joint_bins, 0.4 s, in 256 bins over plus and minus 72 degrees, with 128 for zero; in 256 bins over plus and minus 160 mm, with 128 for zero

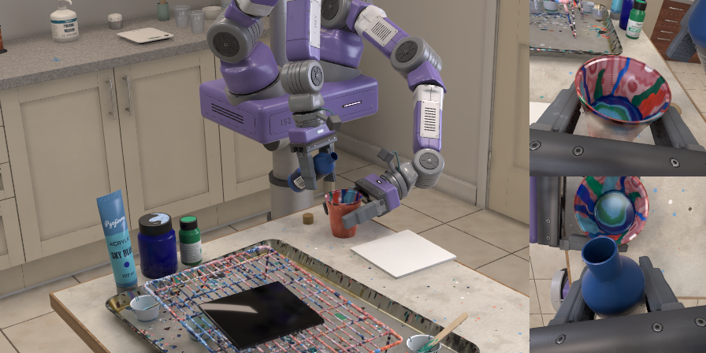R joints -30 46 -52 122 -117 -21 -77, 432 -232 103, 20 4 -98, 16 -99 -1, 50. L joints -1 98 23 48 41 54 52, 499 -236 49, -17 -95 -26, -98 17 0, 74. Torso joints 384. Camera 1818 -1295 819, -77 51 -37, 57 82 -4

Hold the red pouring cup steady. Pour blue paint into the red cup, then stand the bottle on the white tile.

122 156 111 103 101 86 165 125 128 128 128 128 128 128 128 198 128
